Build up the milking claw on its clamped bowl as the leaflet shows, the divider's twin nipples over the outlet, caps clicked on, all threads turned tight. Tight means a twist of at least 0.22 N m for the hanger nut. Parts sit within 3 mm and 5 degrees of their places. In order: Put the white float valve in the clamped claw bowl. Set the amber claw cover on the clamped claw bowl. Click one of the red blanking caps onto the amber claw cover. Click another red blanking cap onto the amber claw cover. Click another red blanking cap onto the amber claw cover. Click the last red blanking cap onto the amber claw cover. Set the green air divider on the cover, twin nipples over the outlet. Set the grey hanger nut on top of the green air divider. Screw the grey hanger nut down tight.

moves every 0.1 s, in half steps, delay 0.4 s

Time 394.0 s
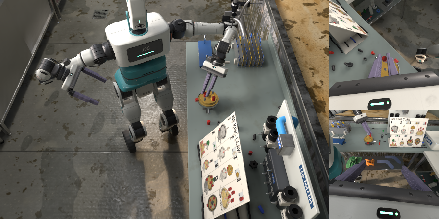C552 R411752483581558491484507401128e324767530 L539794508465581453420500559017e583761609

hold
L500506500
L497512500499500501500
L497516500
L500518500
L503520500
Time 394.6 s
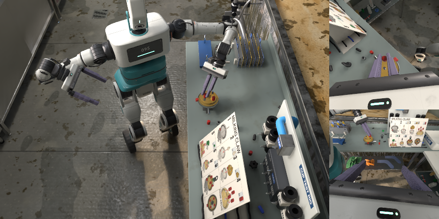C552 R412752483581558491484507401128e324767530 L539796509464581453420500560017e583761610

L501522501
L500524503
L500524503
L500532503
L499540504
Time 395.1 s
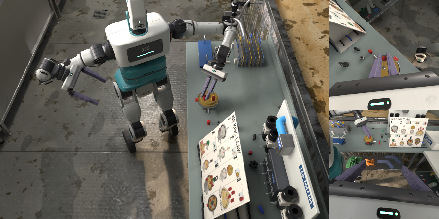C552 R412752483581558491484507401128e324767530 L539801509464580453420499560017e583762611

L500540506
hold
hold
hold
L500526503
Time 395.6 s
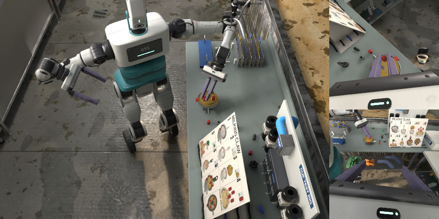C552 R411752483581557491484507401128e324767530 L539803509463579450420501560018e583761614

L500518503
L501512501
L501506501504500498511
L501502501
L501500501
L500500500
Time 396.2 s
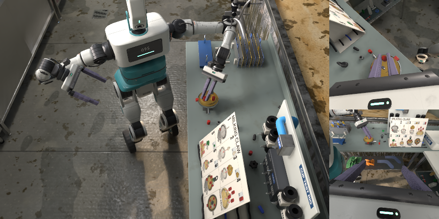C552 R411752483581558491484507401128e323767530 L539803509463579451420500560017e583762613

hold
hold
hold
hold
hold
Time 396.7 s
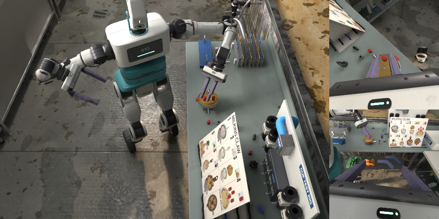C552 R412752483581558491484507401128e324767530 L539803509464580452420500560028e583762613

L506482508500500500512
L513464512
L523450507500496500500
L534448493499488501500e501482501
L543466458496478502500
L549490425493472502500
L551512411493468502500
